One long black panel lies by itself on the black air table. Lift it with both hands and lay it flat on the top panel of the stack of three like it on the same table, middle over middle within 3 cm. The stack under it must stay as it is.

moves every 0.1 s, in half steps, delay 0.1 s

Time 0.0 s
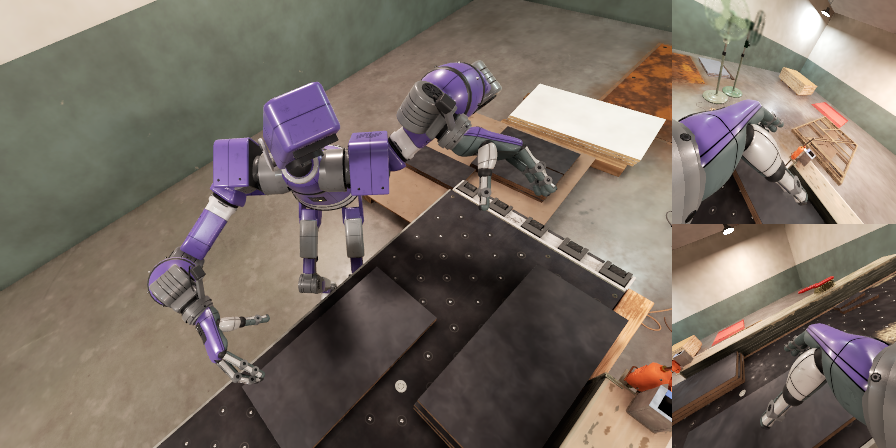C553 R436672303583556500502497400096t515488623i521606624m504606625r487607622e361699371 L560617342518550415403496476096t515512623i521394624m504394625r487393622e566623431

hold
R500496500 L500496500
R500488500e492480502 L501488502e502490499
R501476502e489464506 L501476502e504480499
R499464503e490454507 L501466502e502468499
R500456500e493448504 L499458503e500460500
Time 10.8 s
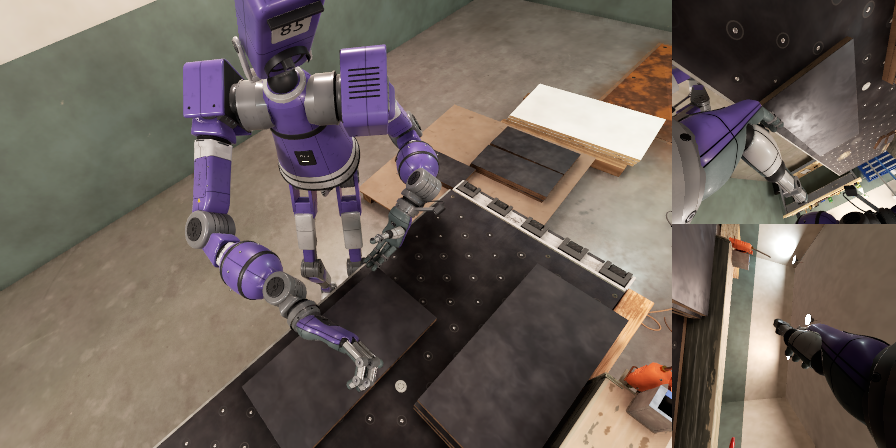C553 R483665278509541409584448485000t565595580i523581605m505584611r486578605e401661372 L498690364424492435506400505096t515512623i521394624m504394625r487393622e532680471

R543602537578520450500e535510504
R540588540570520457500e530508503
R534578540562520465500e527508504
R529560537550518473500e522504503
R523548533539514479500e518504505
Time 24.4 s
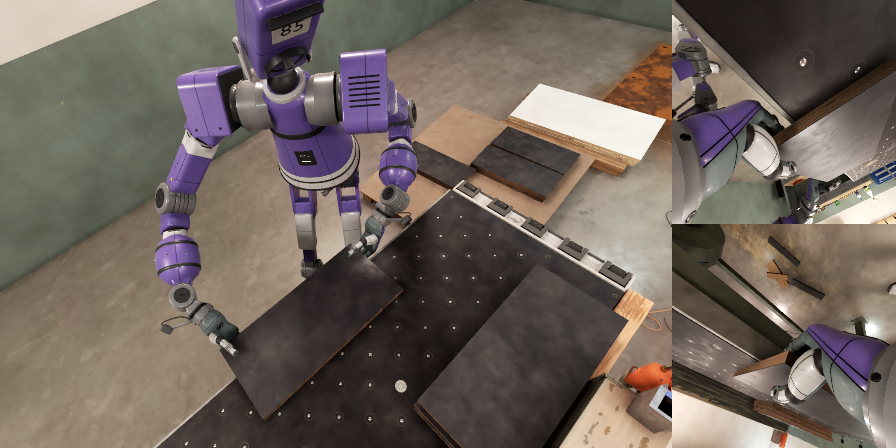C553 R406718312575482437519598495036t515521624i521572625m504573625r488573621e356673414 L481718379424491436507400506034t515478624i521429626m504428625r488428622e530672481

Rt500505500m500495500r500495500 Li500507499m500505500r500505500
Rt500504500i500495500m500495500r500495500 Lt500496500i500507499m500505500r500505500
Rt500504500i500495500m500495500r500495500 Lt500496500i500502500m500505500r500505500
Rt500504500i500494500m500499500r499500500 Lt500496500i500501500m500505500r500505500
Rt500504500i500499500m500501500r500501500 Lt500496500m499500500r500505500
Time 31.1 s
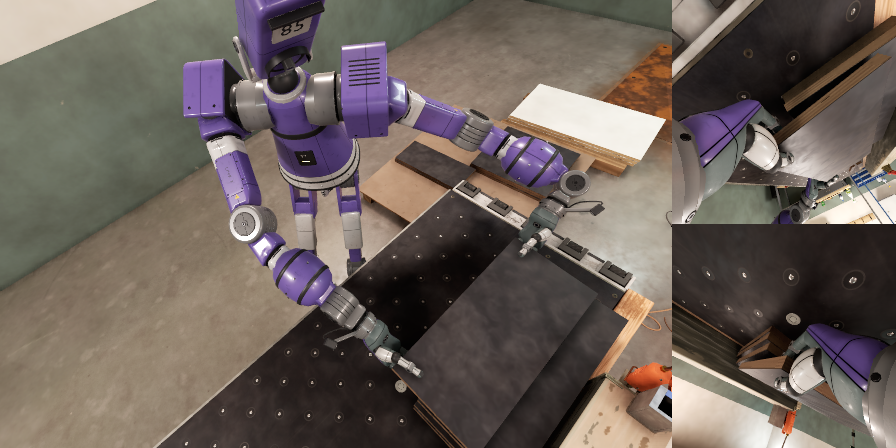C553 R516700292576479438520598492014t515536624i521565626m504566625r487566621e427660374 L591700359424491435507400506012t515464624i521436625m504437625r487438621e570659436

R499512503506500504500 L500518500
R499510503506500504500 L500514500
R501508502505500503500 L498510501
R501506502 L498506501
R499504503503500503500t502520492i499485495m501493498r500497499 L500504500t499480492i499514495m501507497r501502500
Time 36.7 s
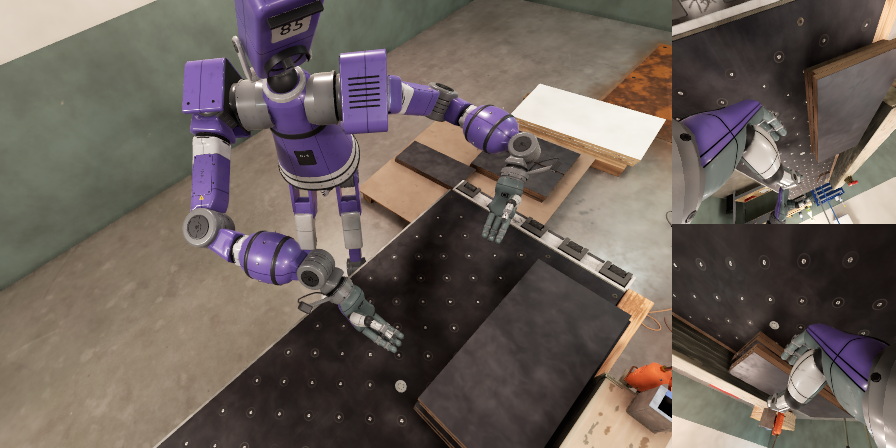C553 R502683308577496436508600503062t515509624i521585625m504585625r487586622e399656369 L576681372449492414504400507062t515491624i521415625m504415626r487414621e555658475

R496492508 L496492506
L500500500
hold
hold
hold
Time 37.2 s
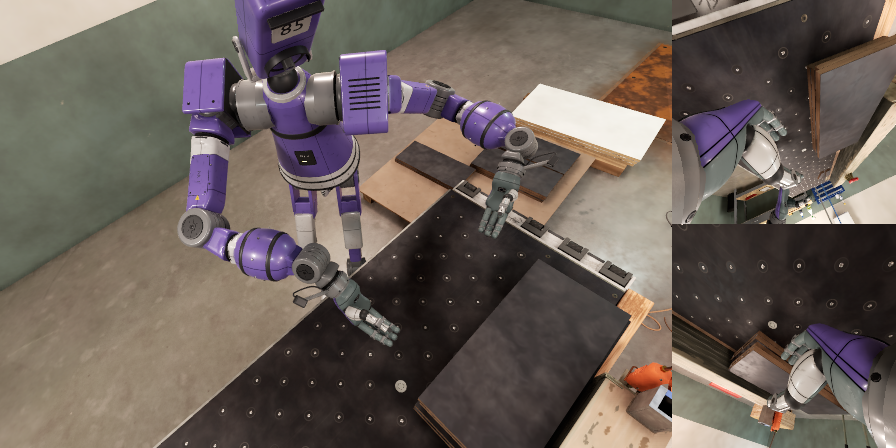C553 R501682308577496436508600503062t515509624i521585625m504585625r487586622e397656369 L575680373449491415504400507062t515491624i521414625m504415626r487414621e554658475

hold
hold
hold
hold
hold
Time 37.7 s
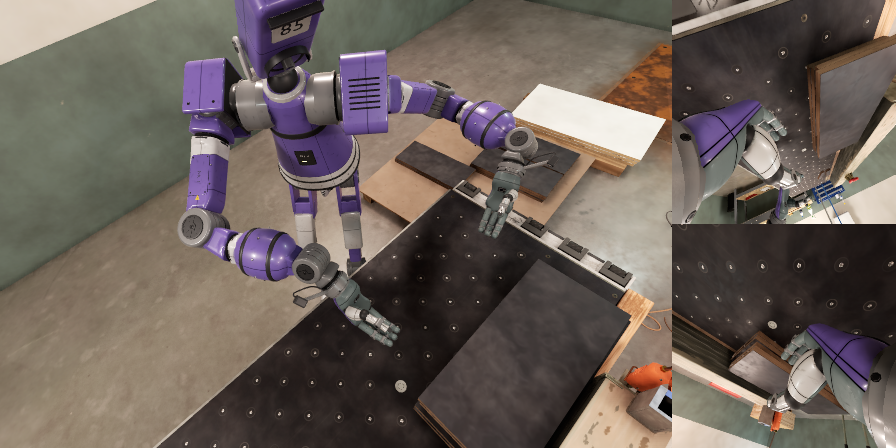C553 R501682308577496436508600503062t515509624i521585625m504585625r487586622e397656369 L575680373448491415505400507062t515491624i521414625m504415626r487414621e554658475

done
